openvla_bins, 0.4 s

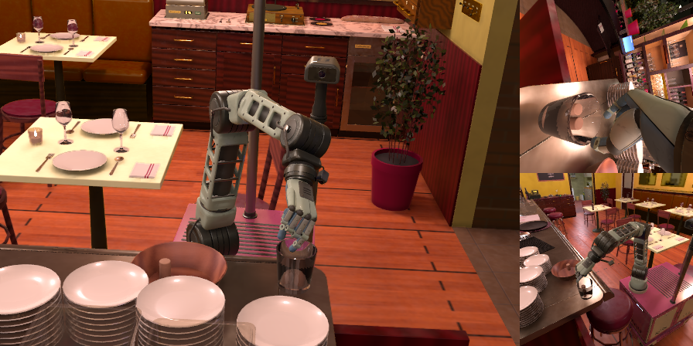R 56 132 1257, -47 87 16, 39 37 -84, 23, tips 12 15 104, 12 64 105, 5 37 59, -9 34 52, -18 33 47. Camera 727, 5 -92 -40

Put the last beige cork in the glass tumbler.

71 116 122 128 106 120 87 128 128 128 128 128 128 128 128 129 128 128 130 128 128 129
